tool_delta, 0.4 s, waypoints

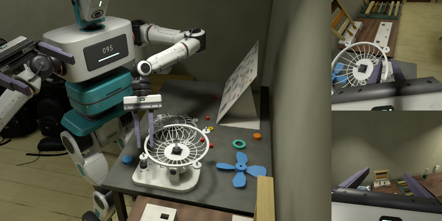R -296 272 609, 85 15 -50, -52 14 -84, 128. L -107 613 740, 2 80 -61, -100 -1 -4, 32. Base. Camera 773, -3 54 84, 100 6 0

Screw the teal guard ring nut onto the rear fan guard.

R500500500 L523497459501499498500 B500500500
